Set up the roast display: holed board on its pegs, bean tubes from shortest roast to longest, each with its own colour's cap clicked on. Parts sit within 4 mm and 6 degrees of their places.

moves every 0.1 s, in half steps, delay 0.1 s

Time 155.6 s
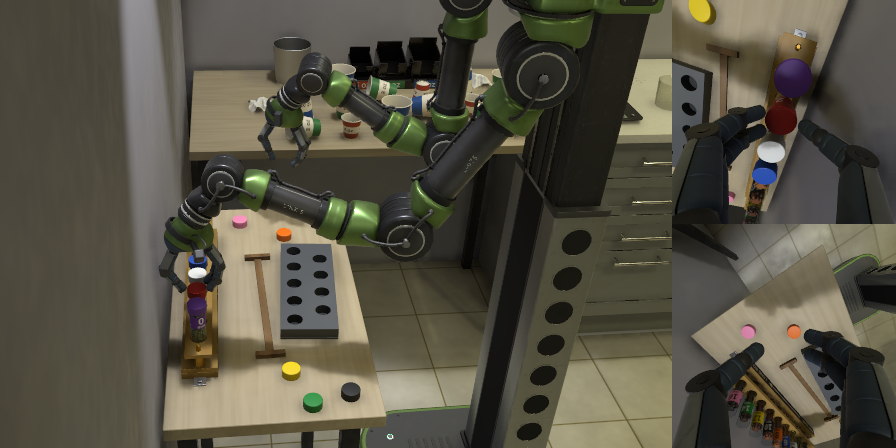C533 R475728669500600500595500468044t500469646i512530646m488530646e568712662 L438736554503600501405503470035t500525644i512471646m488473646e537700555

L590480461499492502500t500504501i500499500
L611502452499490502500t500504501m500499500
L619514449500488500500t500503501
L622526449500488500500
L621532450500486500500
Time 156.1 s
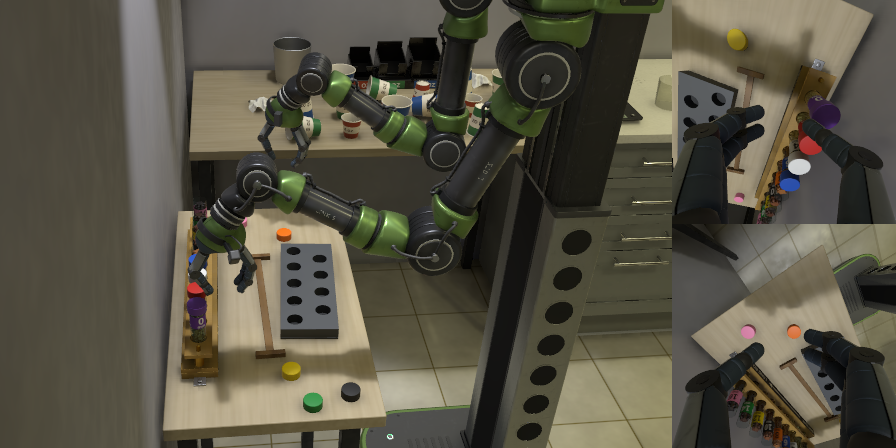C533 R474728669500600500595500468044t500469646i512530646m488530646e568712662 L455733547502600501406502465042t500530645i512470646m488471646e552707553

L621538450500486500500
L618540450499486502500
L618542450499486502500m500499500
L617544452497486500500
L617546452498486499500
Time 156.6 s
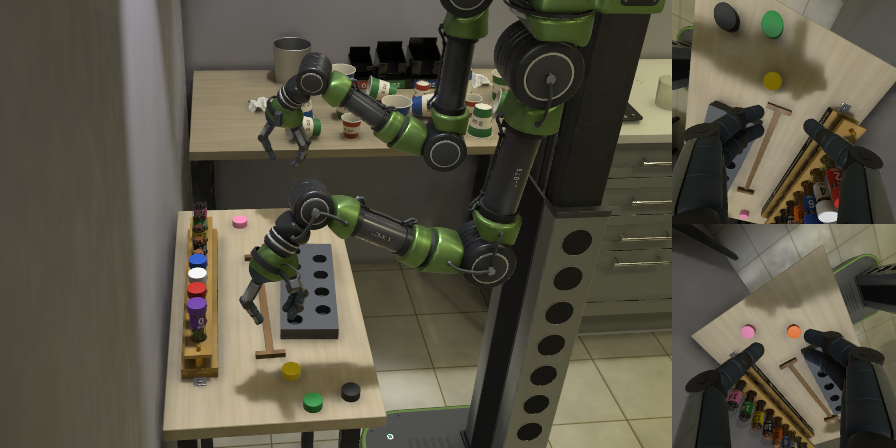C533 R474728669500600500595500468044t500469646i512530646m488530646e568712662 L480740536500600501410501456043t500531645i512470646m488471646e577712552

L615550451500486500500
L614556452500486500500
L608560455499488502500
L599566461497488500500
L582568468
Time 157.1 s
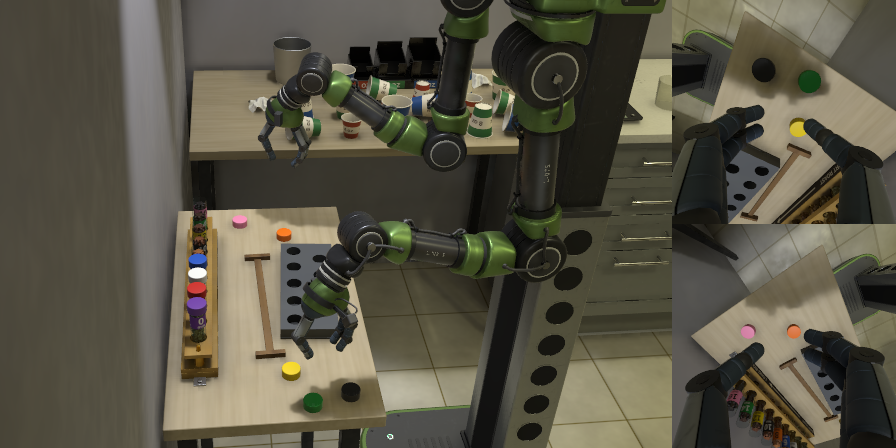C533 R475728669500600500595500468044t500469646i512530646m488530646e568712662 L503751526500600501415501447043t500531645i512470646m488470646e600710558

L559562477500494500500
L536550486
L518530494
L507514498
hold
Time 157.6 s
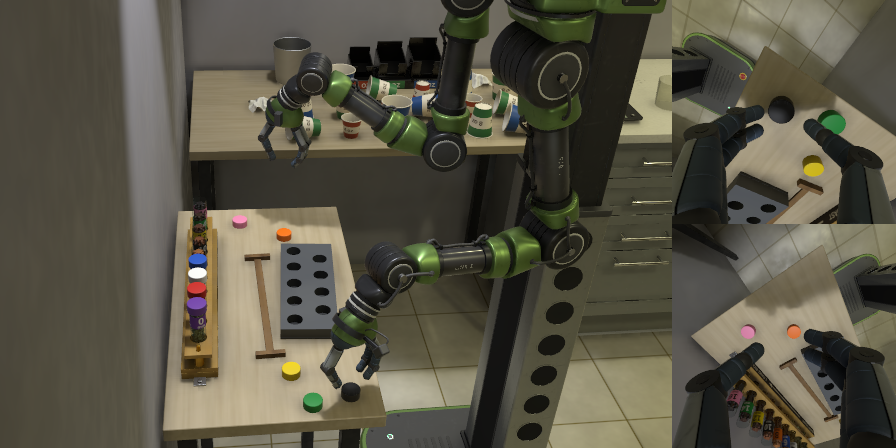C533 R475728669500600500595500468044t500469646i512530646m488530646e568712662 L515763521500600501417500444043t500531645i512470646m488470646e609707564

hold
hold
L500508503497500500500
L499518504
L500530503
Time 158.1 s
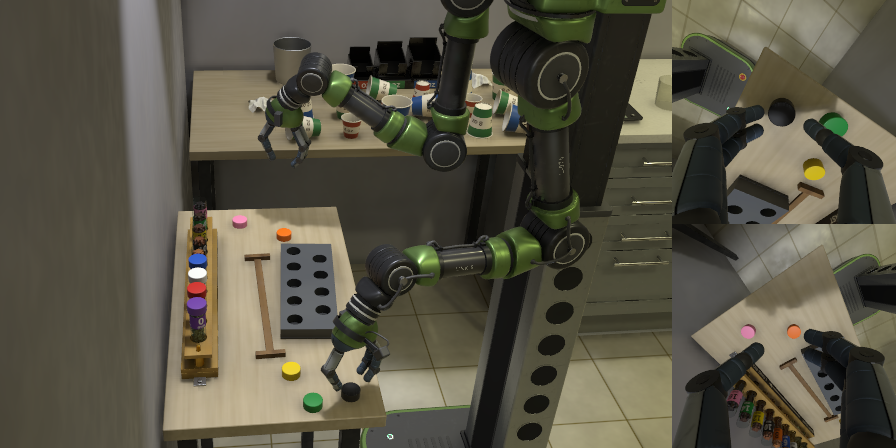C533 R475728669500600500595500468044t500469646i512530646m488530646e568712662 L515764522500600500417500444043t500531645i512470646m488470646e609707564

L502538501t500496500i500504500m500503500
L502538501m500504500
L502532501t500496500i500504500
Lt500496500i500504500m500504500
Lt500496500i500504500m500504500
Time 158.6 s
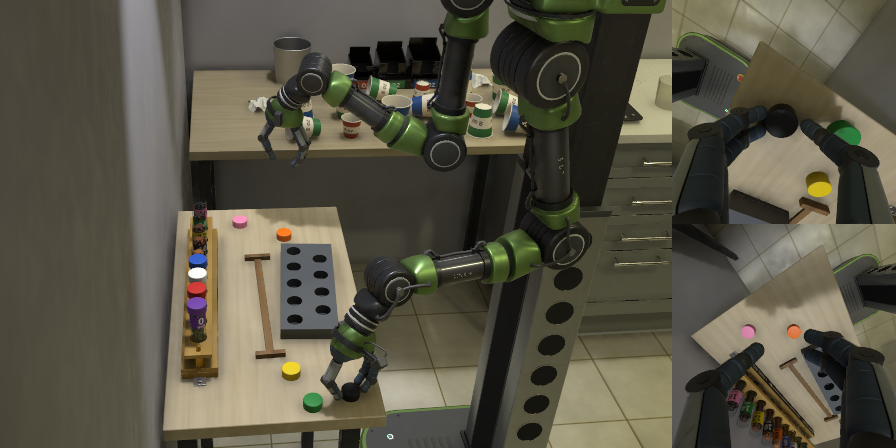C533 R475728669500600500595500468044t500469646i512530646m488530646e568712662 L514771522500600500417500444036t500527645i512474646m488473646e609707563

Lt500496500i500504500m500504500
Lt500501500i500501500m500504500
Lt500497500i500502500m500501500
L503498500t500489497i500507498m500506498
L502486501t500482493i500513496m500511496
L499470504t500481492i500514495m500514495
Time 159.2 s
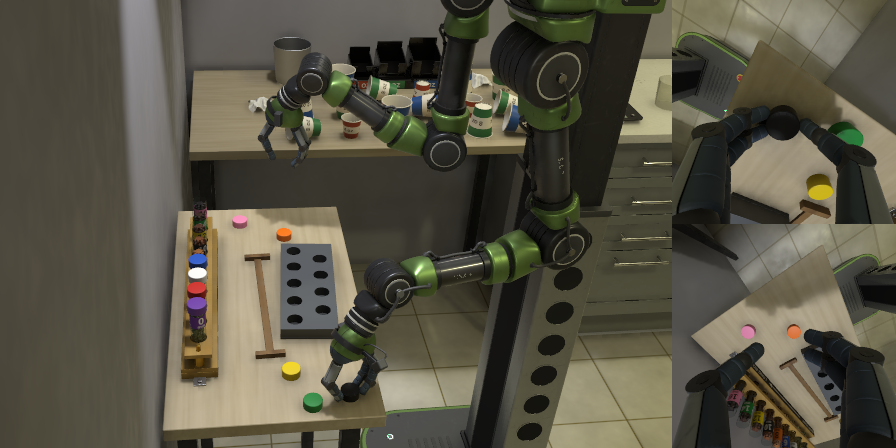C533 R475728669500600500595500468044t500469646i512530646m488530646e568712662 L514772522500600500417500444030t500524645i512476646m488476646e609708563

L483448520500502500500t500482493i500516495m500515495
L465434536
L442428556500504500500t500484495
L428432570501506498500
L419438581501508498500
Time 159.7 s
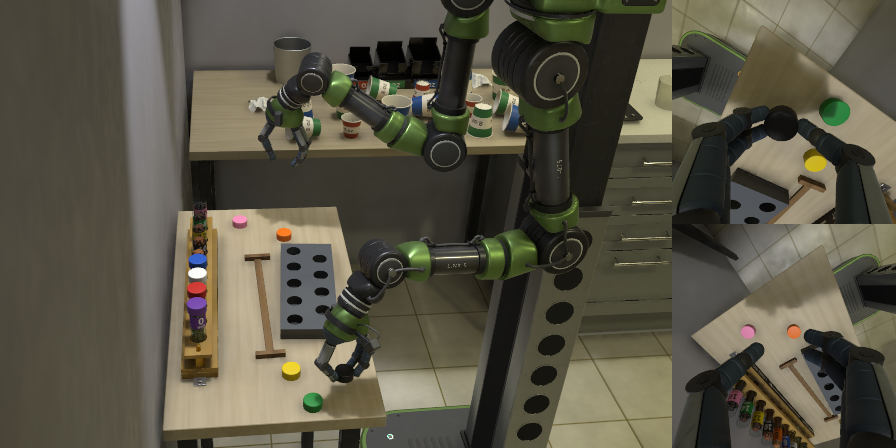C533 R475728669500600500595500468044t500469646i512530646m488530646e568712662 L509762527500600499417500445027t500521644i512477646m488476646e607708560

L414444587501510498500
L411450590501510498500
L410452591501510498500
L410454591501510498500
L410458591501512498500
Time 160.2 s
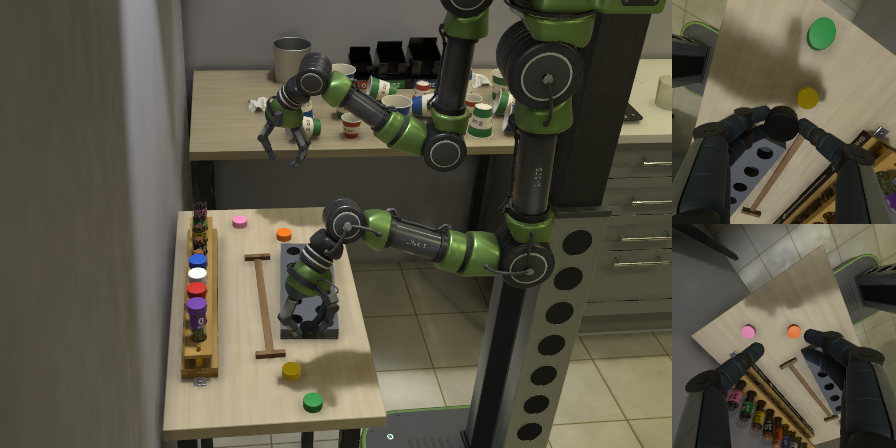C533 R474728668500600500595500468044t500469646i512530646m488530646e568712662 L491751544501600499413501450027t500522644i512477646m488477646e591711553

L410460591503512500500
L410462591503512500500
L410462591503512500500
L408462590501512498500
L408464590501510498500
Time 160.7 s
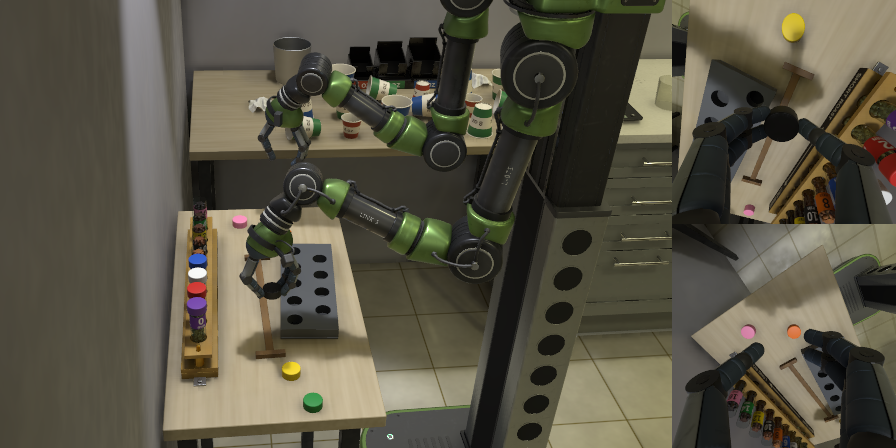C533 R474728669500600500595500468044t500469646i512530646m488530646e568712662 L472743563502600500410502457027t500522644i512477646m488477646e569711556

L407464592500510500500
L407466592502510501500
L408468593502510501500
L408470593503510500500
L410472591501508498500
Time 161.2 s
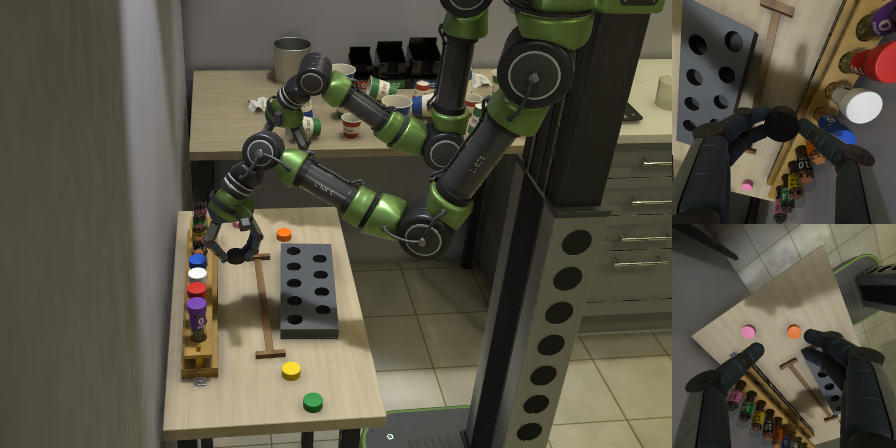C533 R474728669500600500595500468044t500469646i512530646m488530646e568712662 L452736581503600500407503464027t500522644i512477646m488477646e547704564

L412478585501508498500
L420486579502506501500
L440498559
L461508540
L482510521502502501500
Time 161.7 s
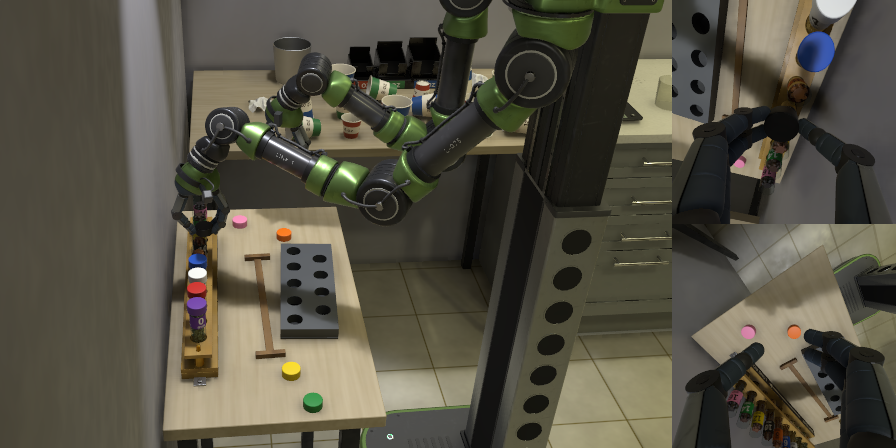C533 R474728669500600500595500468044t500469646i512530646m488530646e568712662 L435733599504600500405504469027t500522644i512477646m488477646e529692574

L494506508
hold
hold
hold
hold
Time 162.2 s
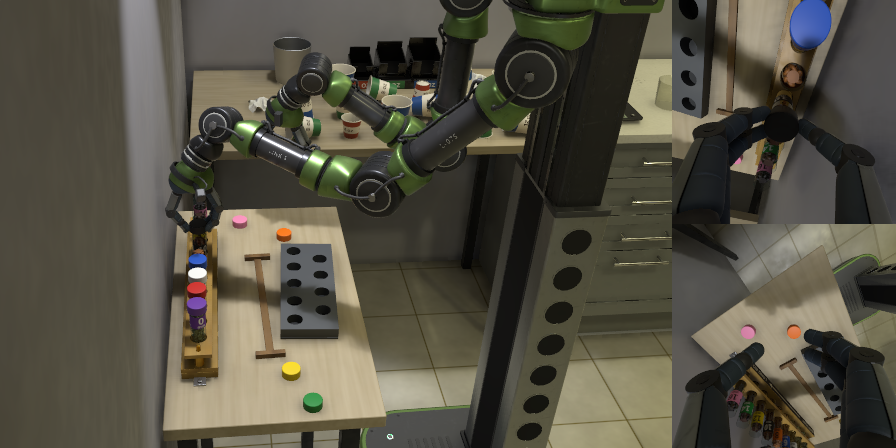C533 R475728669500600500595500468044t500469646i512530646m488530646e568712662 L432734602504600501405504470027t500522644i512477646m488477646e527690575

hold
hold
L504498495
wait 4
L503500500
L503502503
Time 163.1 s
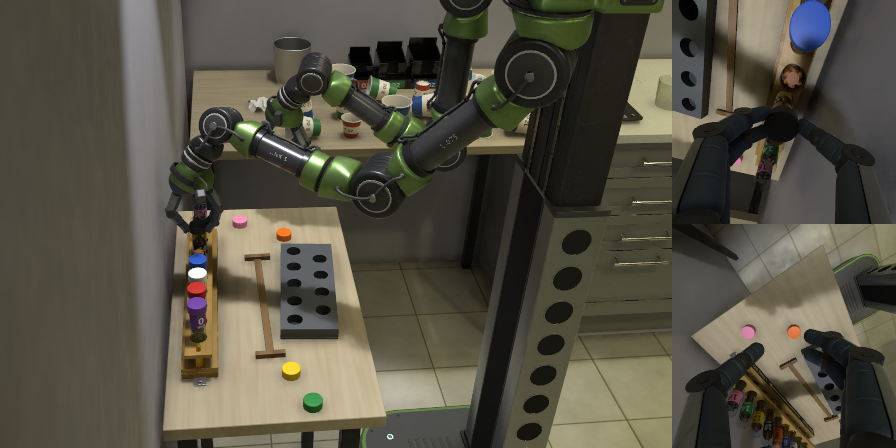C533 R474728669500600500595500468044t500469646i512530646m488530646e568712662 L432734601504600501405504470027t500522644i512477646m488477646e527690575

L503504503
L503508503
L503510500
L504514498
L503514497
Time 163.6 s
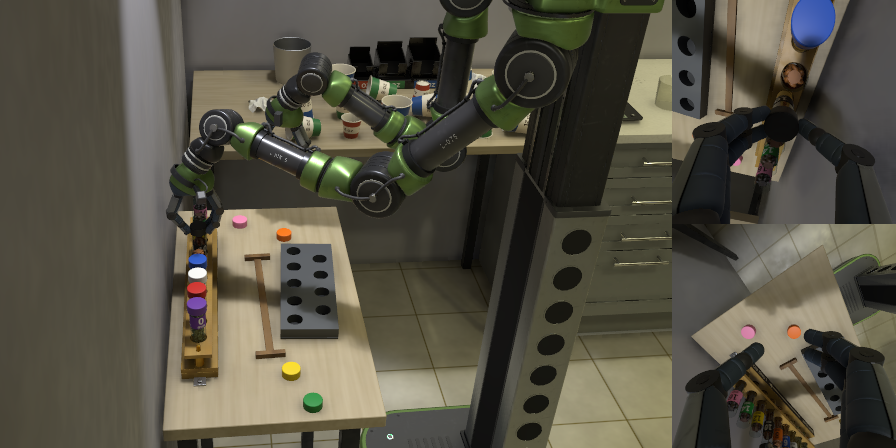C533 R474728669500600500595500468044t500469646i512530646m488530646e568712662 L432736602504600501405504470027t500522644i512477646m488477646e527690575

L503512497
L501512498
L501510498
L503508500
hold
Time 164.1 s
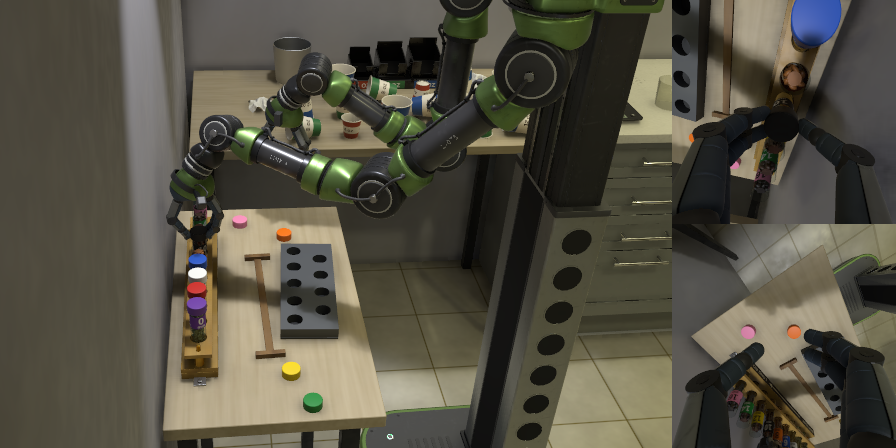C533 R474728669500600500595500468044t500469646i512530646m488530646e568712662 L432739602504600501405504470027t500522644i512477646m488477646e527690575

hold
hold
L503502497t500479492i500519493m500518495
L503508497t500467483i500529487m500528489
L503516497t500463479i500533484m500532486
L501522498t500463478i500533484m500532485
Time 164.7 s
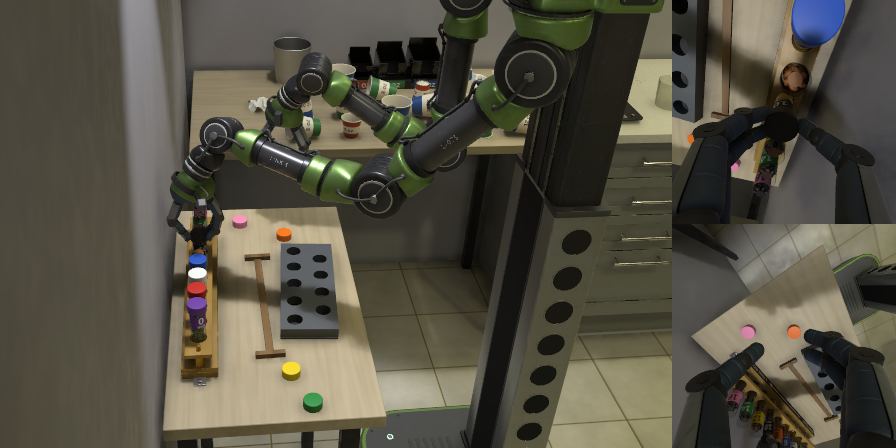C533 R474728669500600500595500468044t500469646i512530646m488530646e568712662 L432740602504600501405504470026t500521644i512478646m488477646e527690575

L503528500
L504534498t500464479i500534484
L504534498t500463478i500533486m500532486
hold
hold
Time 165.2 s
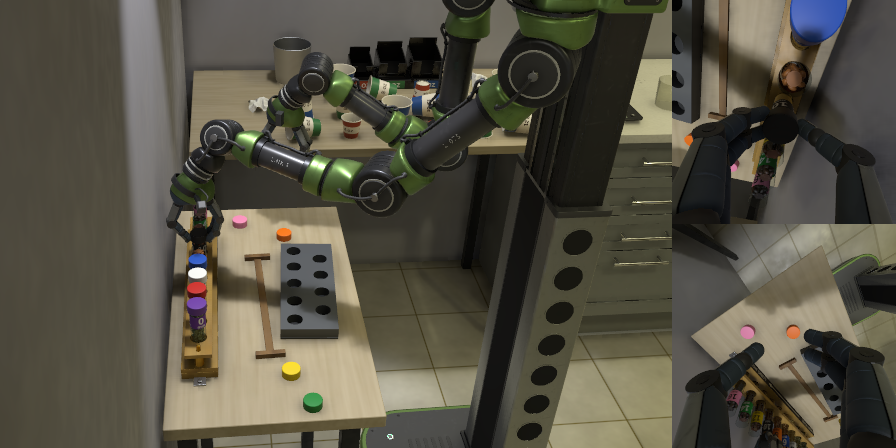C533 R475728669500600500595500468044t500469646i512530646m488530646e568712662 L432741602503600501405503470026t500520643i512477646m488477646e527690575

L505530497
hold
hold
L505512497t500480492i500518495m500518495
L503498497500500500500t500501500i500501500m500501500
L501496498t500502500i500499500m500499500
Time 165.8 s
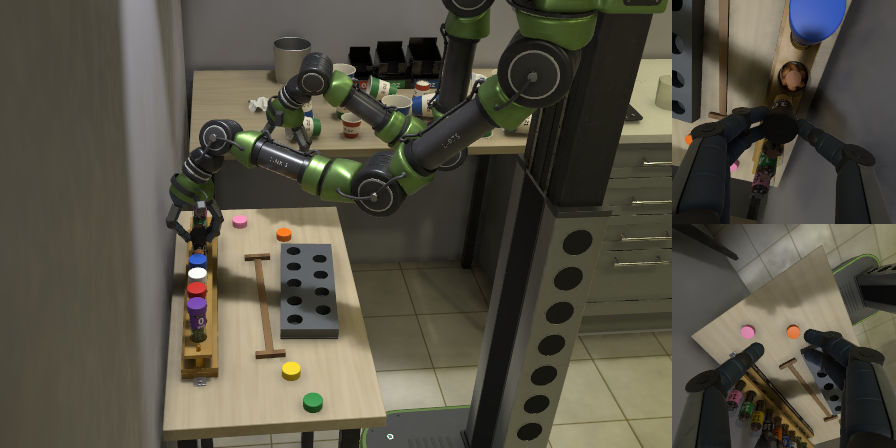C533 R475728669500600500595500468044t500469646i512530646m488530646e568712662 L432741602504600501405504470027t500520643i512476646m488476646e526690575

L501494498t500502500i500498500m500498500
L504482498t500502500i500497500m500497500
L508466496t500502500i500497500m500497500
L519450484t500502500
L531446466t500502500
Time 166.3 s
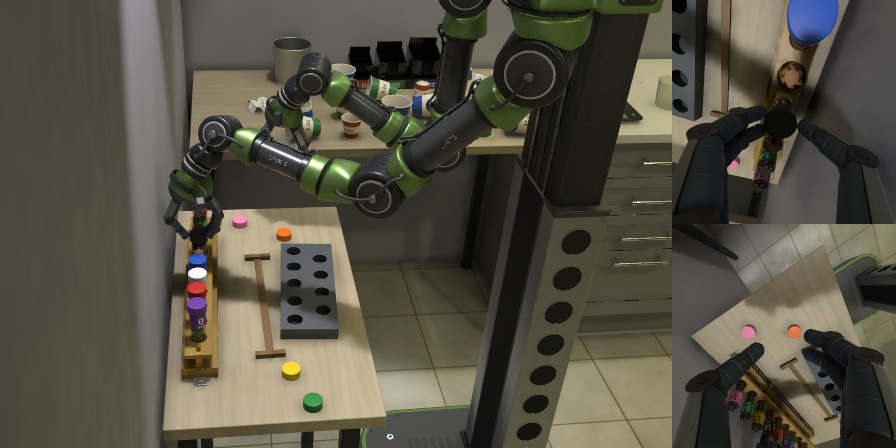C533 R474728669500600500595500468044t500469646i512530646m488530646e568712662 L432738602503600501405504470035t500524643i512472646m488472646e527690575

L550456438499498502500t500504501
L568474413t500505501i500499500m500499500
L581492398t500505502
L587504391500498500500
L590514390500496500500
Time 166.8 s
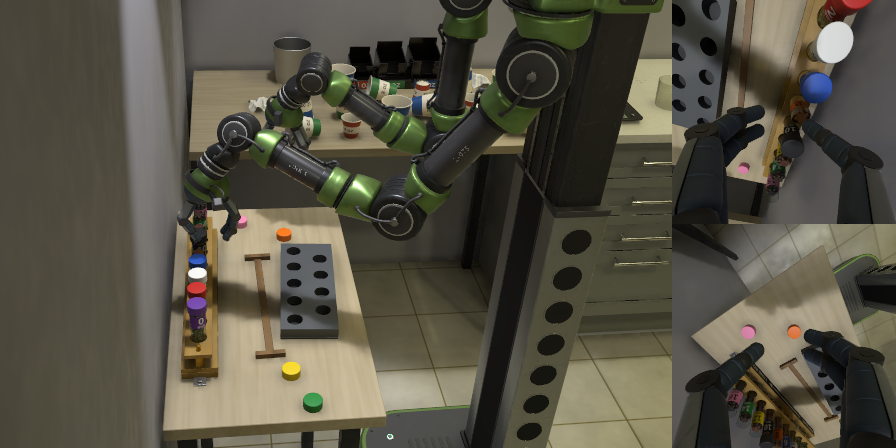C533 R474728669500600500595500468044t500469646i512530646m488530646e568712662 L443731587502600501405502469041t500529645i512471646m488471646e536698568

L589520392499496502500
L589526392499496502500
L588530393499496502500
L586534395
L586538395497496500500
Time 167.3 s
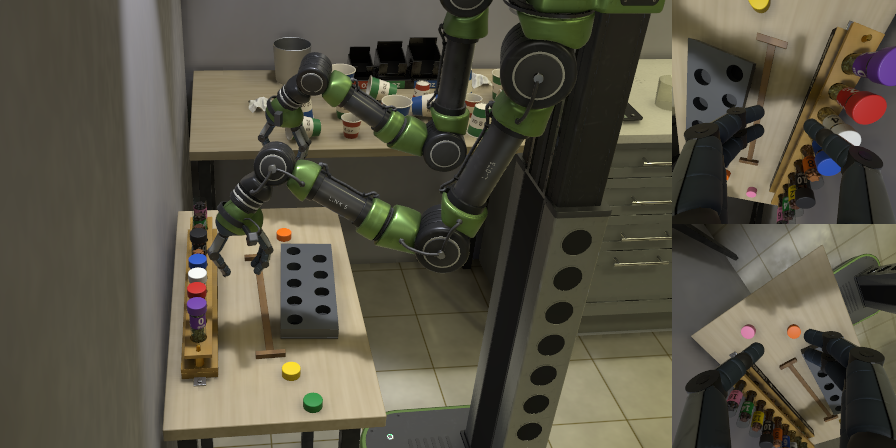C533 R475728669500600500595500468044t500469646i512530646m488530646e568712662 L461736565501600501406501467043t500531645i512471646m488471646e556708558

L585544396
L584550398499496502500
L580560403
L575570411499496502500
L563582425
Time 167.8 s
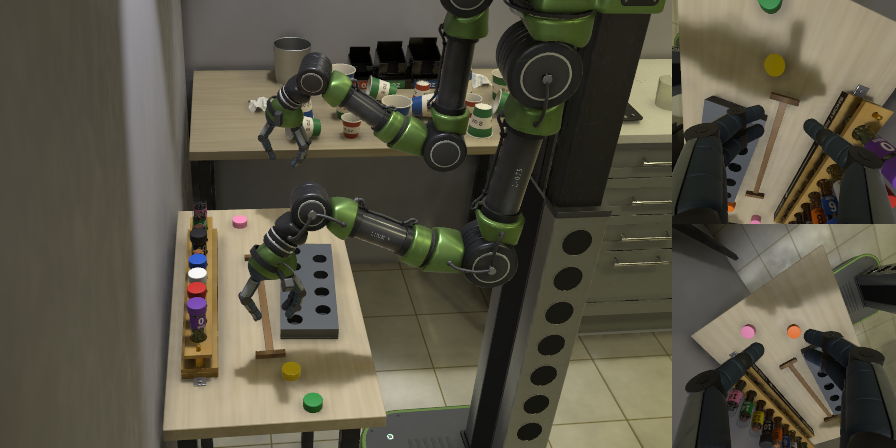C533 R475728669500600500595500468044t500469646i512530646m488530646e568712662 L478746544500600500406500465043t500531645i512471646m488471646e576712553

L549588442
L534578463
L520560480
L509536492
hold
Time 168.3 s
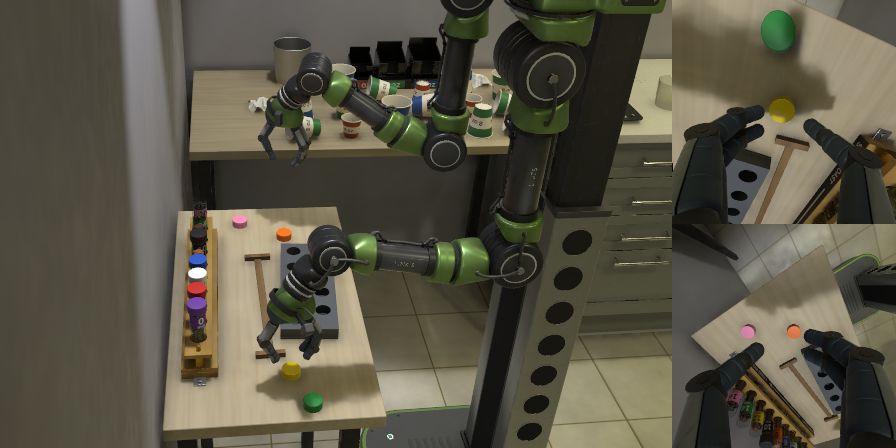C533 R475728669500600500595500468044t500469646i512530646m488530646e568712662 L486762534500600500407500464043t500531645i512471646m488471646e587712554

hold
hold
L503500500
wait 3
L502500501
hold
hold
L499506504
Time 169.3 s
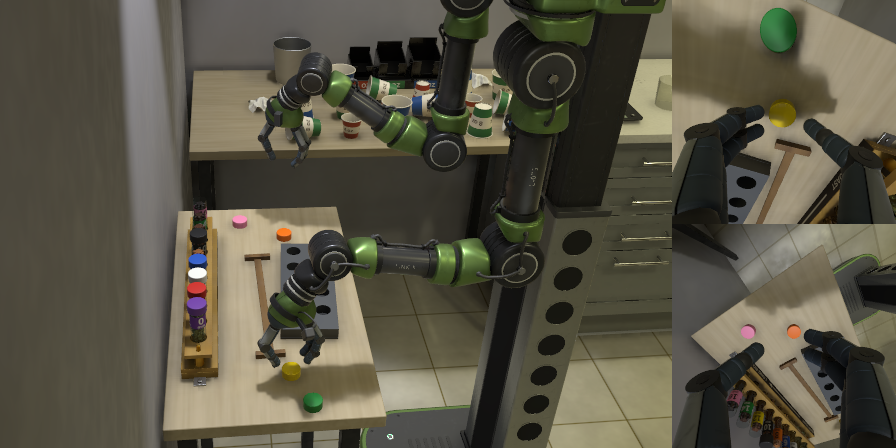C533 R475728669500600500595500468044t500469646i512530646m488530646e568712662 L486763534500600500407500464043t500531645i512471646m488471646e588712554

L498516506
L498530506
L500538503t500496500i500504500m500503500
L502536501m500504500
L502530501t500495500i500504500
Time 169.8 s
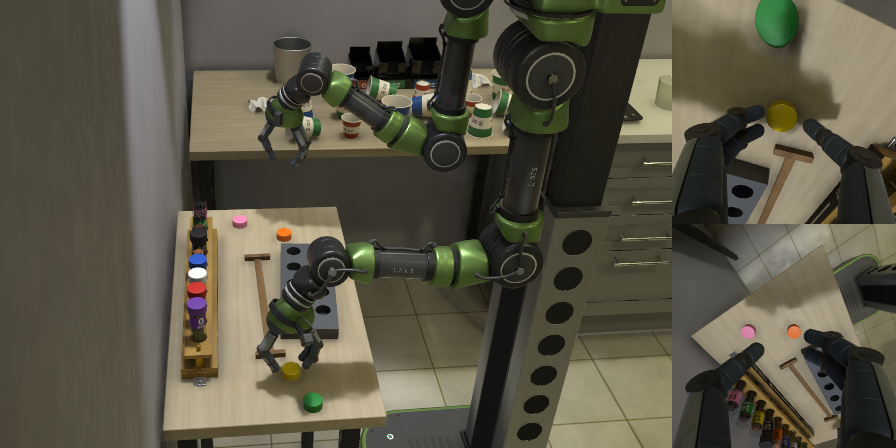C533 R475728669500600500595500468044t500469646i512530646m488530646e568712662 L485768535500600500407500464040t500529645i512472646m488472646e587712554

L502520501t500496500i500504500m500504500
Lt500496500i500504500m500504500
Lt500496500i500504500
Lt500501500i500499500m500500501
Lt500493498i500504499m500504499
L503496500t500486495i500510497m500509497
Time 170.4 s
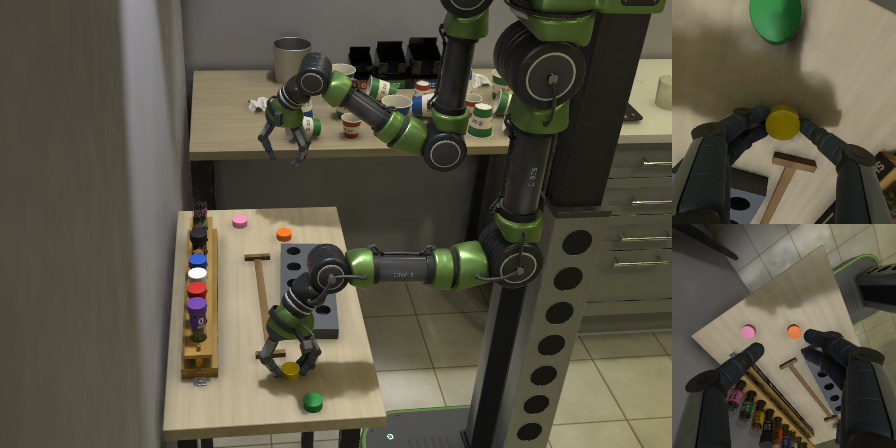C533 R475728669500600500595500468044t500469646i512530646m488530646e568712662 L485772535500600500407500464031t500525646i512476647m488476646e587712554

L503484500t500480492i500515495m500514495
L502466501t500483494
L495440509i500516495m500514496
L487418518
L473404538501500498500
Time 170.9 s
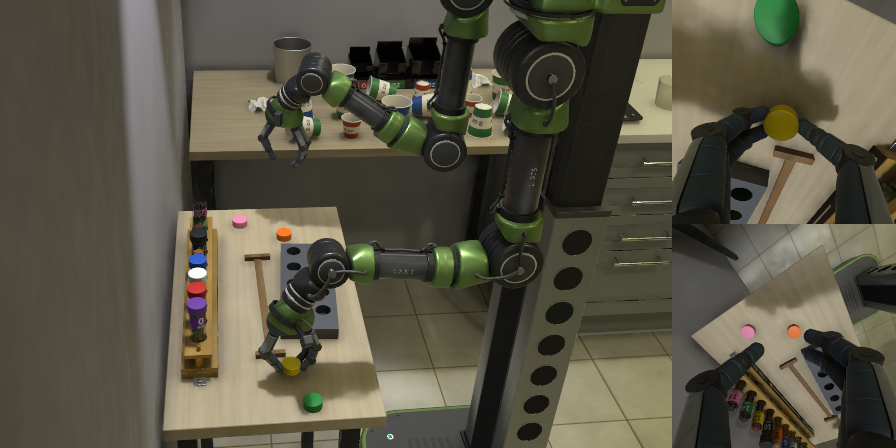C533 R475728669500600500595500468044t500469646i512530646m488530646e568712662 L485767535500600500407500464028t500521644i512476646m488477646e587712554

L462400557
L451408574501502498500
L443420586501502498500
L436432595501504498500
L433442601
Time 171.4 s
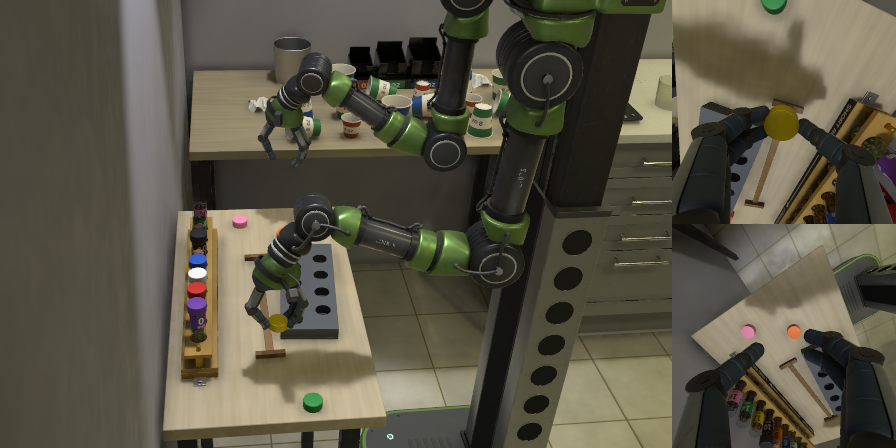C533 R474728669500600500595500468044t500469646i512530646m488530646e568712662 L477749547501600500407500464028t500522644i512476646m488477646e577712553

L431450604501504498500
L429458605
L428464607501502498500
L428468607501502498500
L427470608501502498500
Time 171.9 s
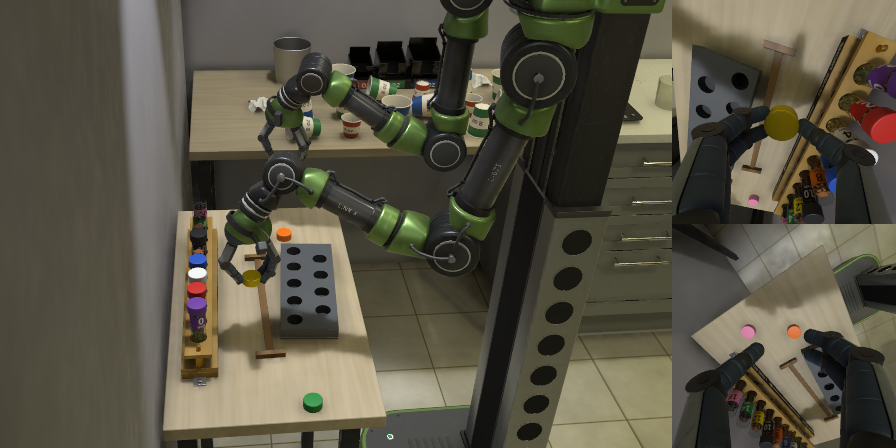C533 R474728669500600500595500468044t500469646i512530646m488530646e568712662 L462739568502600500406502466028t500522644i512476646m488477646e559708558

L427472608501504498500
L427474608
L427476608
L427478608503502500500
L428482607
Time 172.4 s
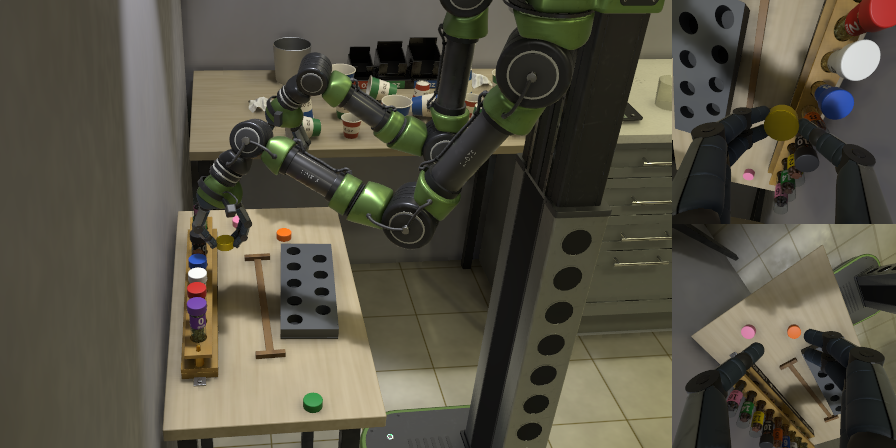C533 R474728669500600500595500468044t500469646i512530646m488530646e568712662 L446734590503600501405503468028t500522644i512477646m488477646e540700568

L432490602
L438496592500502500500
L455506569
L471512546
L486514522
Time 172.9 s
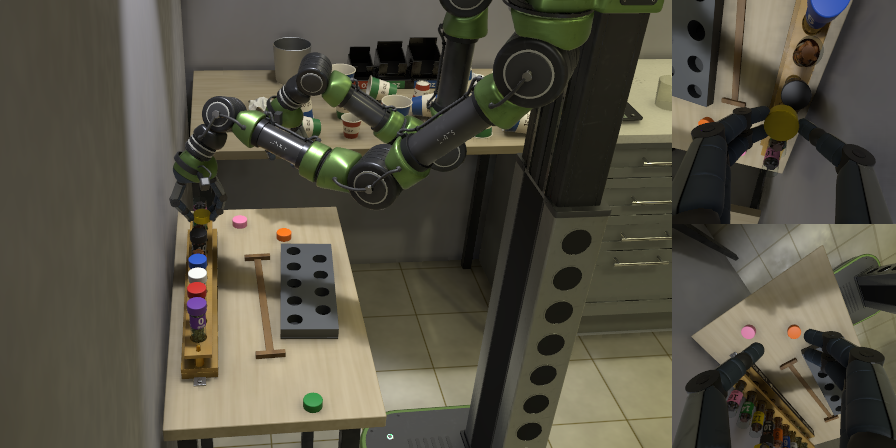C533 R474728669500600500595500468044t500469646i512530646m488530646e568712662 L432732611504600501405504469028t500522644i512477646m488477646e525687580

hold
hold
hold
hold
L504498498
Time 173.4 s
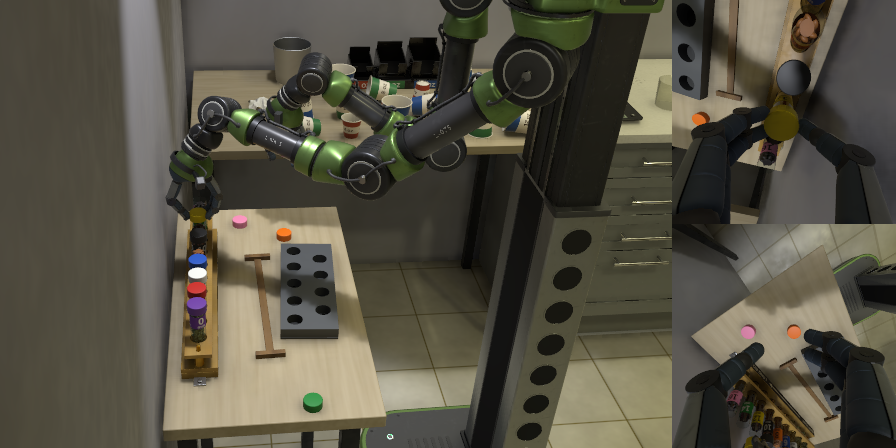C533 R475728669500600500595500468044t500469646i512530646m488530646e568712662 L430734614504600501405504470028t500522644i512477646m488477646e523684582

hold
L504498498
L504502498
L504504498
L504510498
L503512500
L503512500
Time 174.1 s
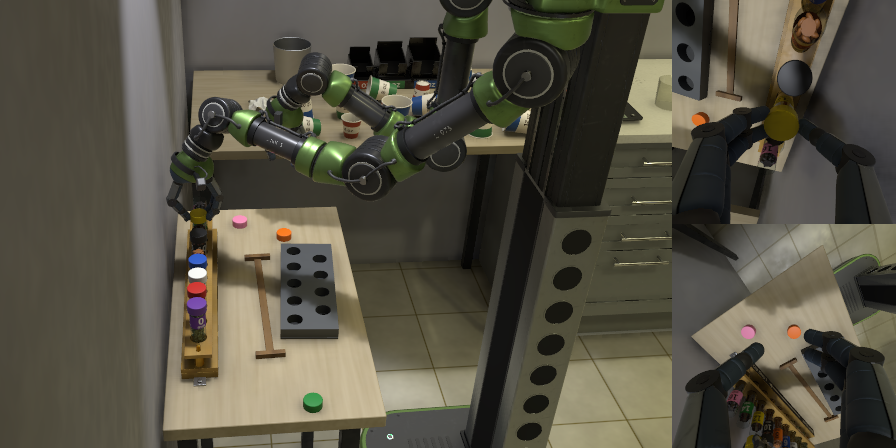C533 R474728669500600500595500468044t500469646i512530646m488530646e568712662 L430735614504600501405504470028t500522644i512477646m488477646e523685581

L501512498
L503512497
L503512497
L503510497t500485495i500516495m500515495
hold
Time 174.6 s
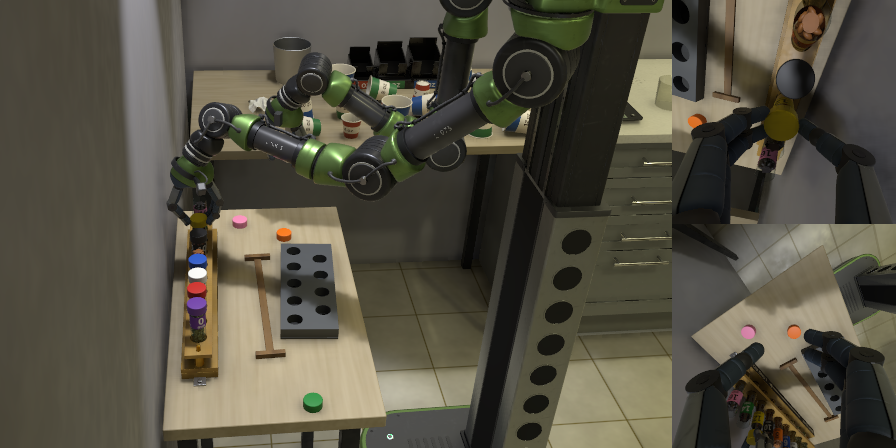C533 R474728669500600500595500468044t500469646i512530646m488530646e568712662 L430738614504600501405504470028t500522644i512477646m488477646e523685581

hold
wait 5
L504496498
hold
hold
L503498497
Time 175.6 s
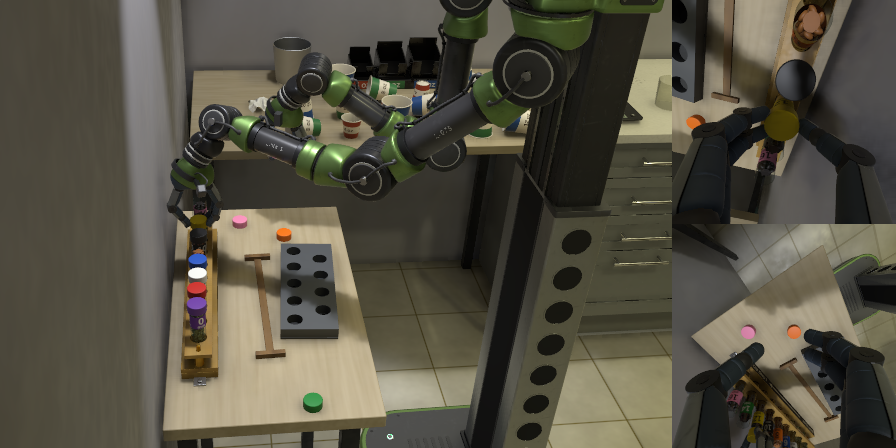C533 R474728669500600500595500468044t500469646i512530646m488530646e568712662 L430739614504600501405504469028t500522644i512477646m488478646e523685581

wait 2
L503502497t500473488i500525490m500523491
L504506498t500464480i500533485m500531486
L504514498t500463479i500533484m500532485
L503522500i500533484
L501528498t500464480
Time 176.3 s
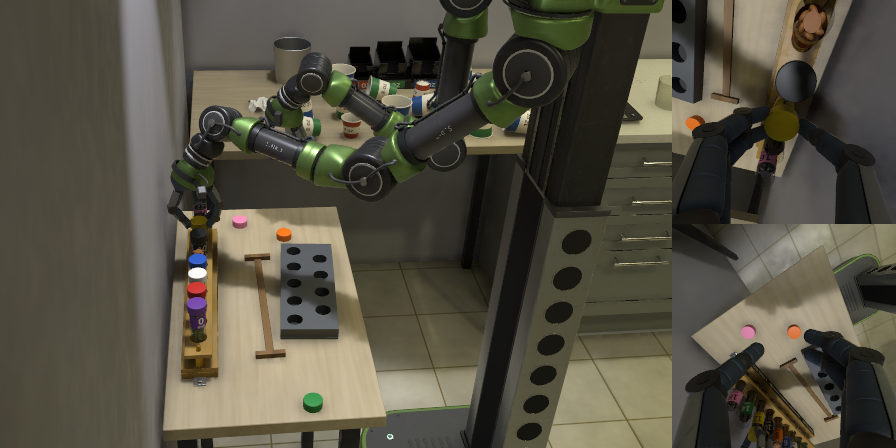C533 R474728669500600500595500468044t500469646i512530646m488530646e568712662 L430740614504600501405504469026t500521644i512477646m488478645e524685581

L504534498i500534484
L505534497
Lt500463478i500532486m500530487
hold
hold
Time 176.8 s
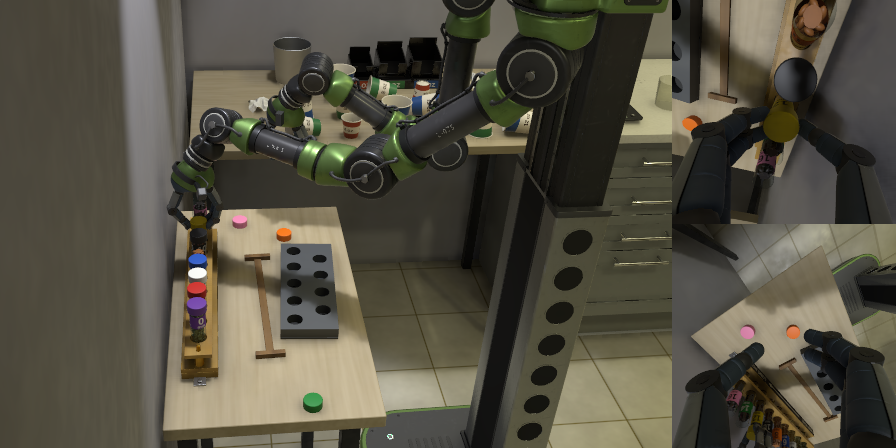C533 R475728669500600500595500468044t500469646i512530646m488530646e568712662 L430741614503600501405503470025t500520643i512477645m488478645e523684582

L507532495
hold
L508526496t500474488i500525492m500523492
L505512497500500500500t500492498i500508499m500507499
L503498497t500501500i500500501m500499500
L503494497t500502500i500498500m500498500
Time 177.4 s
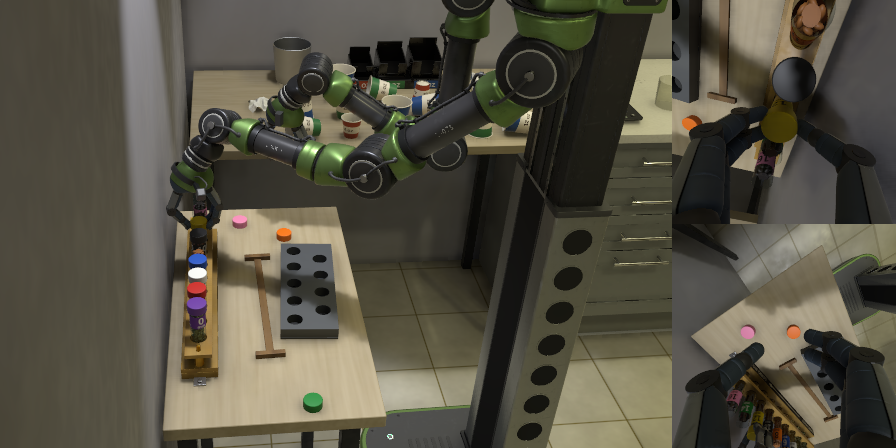C533 R475728669500600500595500468044t500469646i512530646m488530646e568712662 L430741614503600502405504470026t500519642i512475646m488477645e522684582

L503492497t500503500i500497500m500498500
L504480498t500503500m500498500
L507466495m500498500
L515452482
L528450461500498500500t500501500
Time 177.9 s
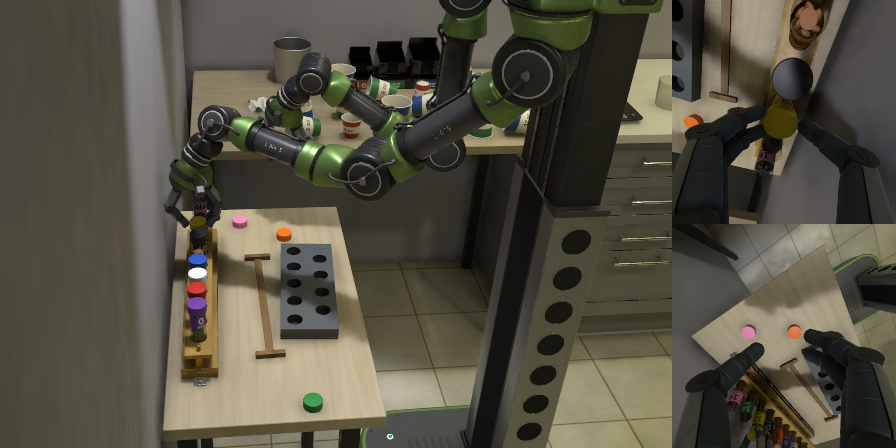C533 R474728669500600500595500468044t500469646i512530646m488530646e568712662 L430738614503600501405504470034t500524643i512471646m488473646e523685581

L546462434500496500500t500504501m500499500
L561476410500494500500t500505502i500499500m500498501
L572490393500492500500t500505502
L577500387499492502500t500504502
L578508386499492502500
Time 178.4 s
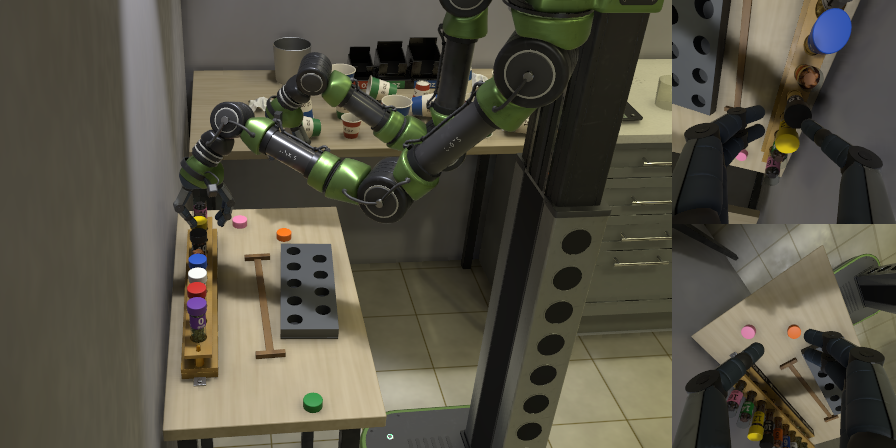C533 R474728669500600500595500468044t500469646i512530646m488530646e568712662 L438731601503600502406503467040t500528644i512471646m488471646e532694574

L577514387499490502500
L577516387500490500500
L579520388498490499500
L577522390498490499500
L576522389497488500500
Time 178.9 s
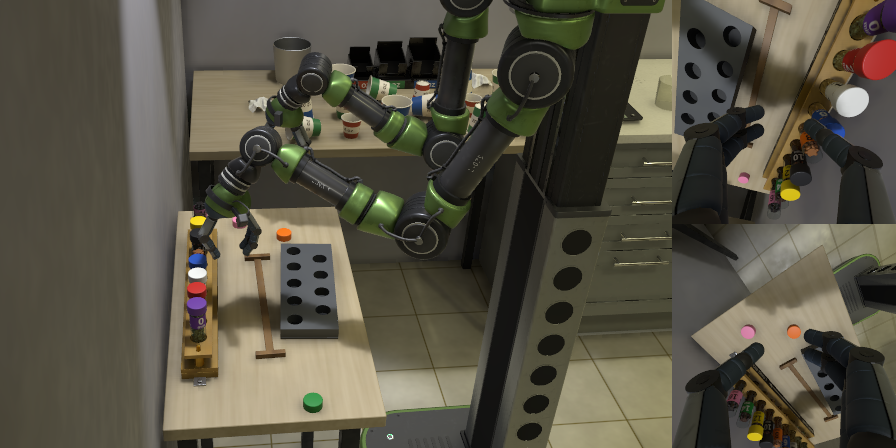C533 R475728669500600500595500468044t500469646i512530646m488530646e568712662 L454734577502600502408502461043t500531645i512471646m488471647e549705562

L576524389499488502500
L576526389499488502500
L577528390499488502500
L577530390497488500500
L576532391497490500500
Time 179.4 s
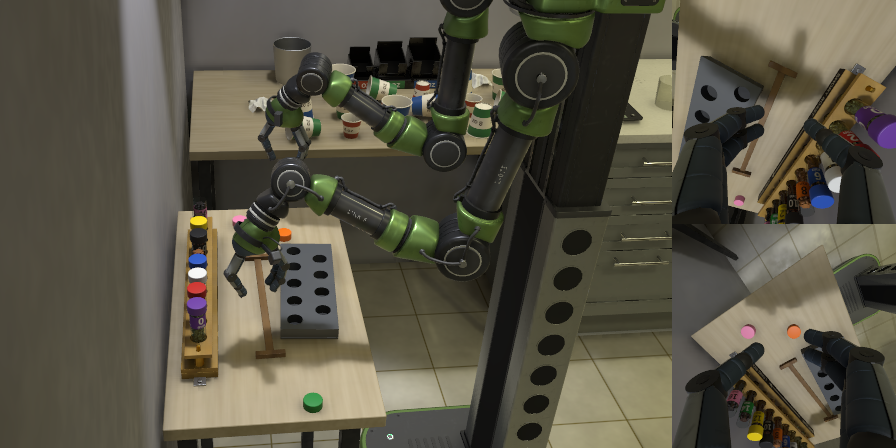C533 R475728669500600500595500468044t500469646i512530646m488530646e568712662 L469739554501600501412501453043t500531645i512471646m488471647e566710555

L575534393500490500500
L575538393500490500500
L573542395499490502500
L572548396497490500500
L568554401497492500500
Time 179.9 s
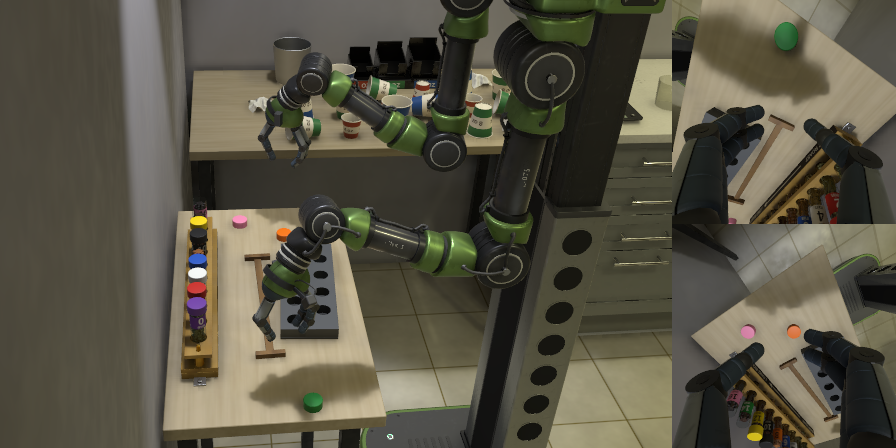C533 R475728669500600500595500468044t500469646i512530646m488530646e568712662 L484747532500600501415501447043t500531645i512471646m488471647e582712553

L562564411499492502500
L551568428
L536562452
L520548473497498500500
L512530489
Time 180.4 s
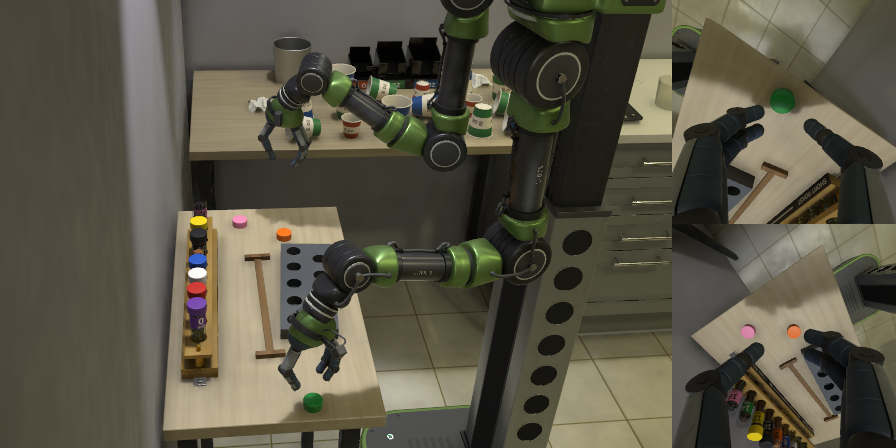C533 R475728668500600500595500468044t500469646i512530646m488530646e568712662 L496759515500600501418500443043t500531645i512471646m488471647e591711556

hold
hold
L503500500500500500500
hold
hold
L499502502
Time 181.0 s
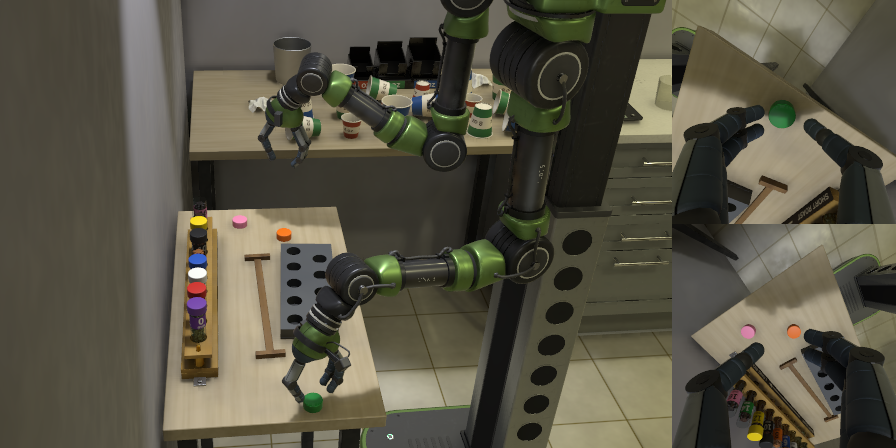C533 R475728669500600500595500468044t500469646i512530646m488530646e568712662 L497763513500600500418500442043t500531645i512471646m488471647e592711557

L495510506
L496522507
L498536506t500499500m500501500
L500540503t500495500i500504500m500505500
L502536501
